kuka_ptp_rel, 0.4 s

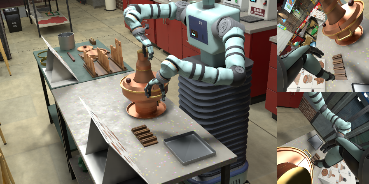R joints 96 34 -69 88 131 -72 -6, 438 84 1103, 0 0 -100, -12 99 0, 36, tips 13 15 105, 18 63 105, 3 64 106. L joints 36 58 -16 96 113 -92 -7, 498 292 982, 0 0 -100, -50 87 0, 68, tips 12 1 105, 18 -79 105, 3 -79 106. Torso joints 285. Base. Camera 1073 1561 1687, -32 -84 -44, -92 39 -7

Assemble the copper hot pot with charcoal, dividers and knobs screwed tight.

R: PTP_REL {A1 -5.02, A2 -5.56, A3 3.78, A4 -17.48, A5 11.60, A6 -16.72, A7 -22.65}
L: PTP_REL {A1 -0.05, A2 0.04, A3 0.03, A4 0.10, A5 0.01, A6 0.02, A7 0.04}
L: GRIP(68.6)
